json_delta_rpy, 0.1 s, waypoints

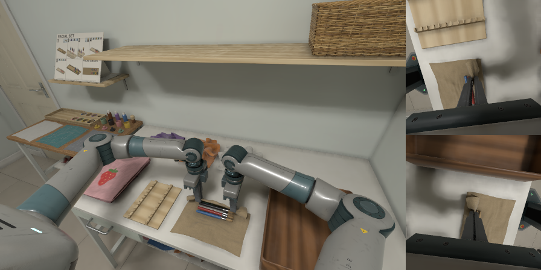R 580 -91 861, 0 0 -100, -100 1 0, 2. L 583 61 861, 0 0 -100, 100 -1 0, 8. Base. Camera 101 -190 1533, 77 33 -54, 36 -93 -7

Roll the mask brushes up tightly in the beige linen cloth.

{"right": {"position": {"x": -9.0, "y": 0.3, "z": -5.9}, "rotation": {"roll": 0.5, "pitch": -0.1, "yaw": 0.1}, "grip": 0.01}, "left": {"position": {"x": -9.1, "y": -0.6, "z": -6.5}}, "base": {"forward": -0.4, "left": 0.0, "turn_left": 0.0}}
